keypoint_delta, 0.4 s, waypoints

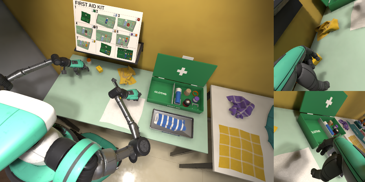R 19 885 436, 9 100 4, 92 -10 37, 46, tips 15 16 124, 24 77 125, 6 77 125, -10 40 66, -21 39 59. L -379 897 656, 8 100 5, -91 9 -41, 43, tips 15 -6 125, 15 -86 125, 6 -43 74, -10 -40 66, -22 -39 59. Base. Camera 1019, 5 87 48, 100 -5 0

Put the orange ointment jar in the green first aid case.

R500500500496500498504500502t500499500i500500500m500500500r500500500l500500500 L574549580539502518496484554t500499500i500500500m500500500r500500500l500500500
